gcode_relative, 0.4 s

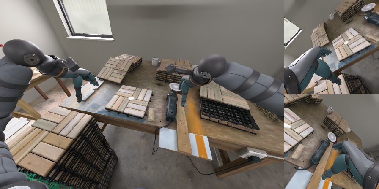R 513 -89 242, 0 0 -100, 100 0 0, 96, tips 15 -12 123, 21 106 124, 4 106 125, -13 107 122, -28 104 102. L 409 336 274, 0 0 -100, -100 0 0, 96, tips 15 12 123, 21 -106 124, 4 -106 125, -13 -107 122, -28 -104 102. Camera 137 21 547, 73 17 -66, 23 -97 0

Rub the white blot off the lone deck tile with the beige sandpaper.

T1 G91 G1 X-0.5 Y-0.3 Z-0.4
T2 G91 G1 X7.1 Y-16.1 Z-9.7 A-0.1 B0.1 C-4.5 S83.7
T2 M100 (thumb) 0.0 -11.0 1.0
T2 M100 (index) 0.0 11.0 1.0
T2 M100 (middle) 0.0 12.0 0.0
T2 M100 (ring) 0.0 12.3 0.0
T2 M100 (little) 0.0 9.0 4.0
